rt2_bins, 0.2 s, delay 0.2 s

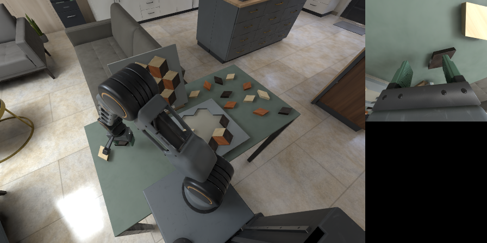R 460 182 913, 0 0 -100, 61 79 0, 68. Base. Camera 1 128 1600, 48 -31 -82, -54 -84 0

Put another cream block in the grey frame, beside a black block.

0 139 161 121 127 128 140 70 128 128 128
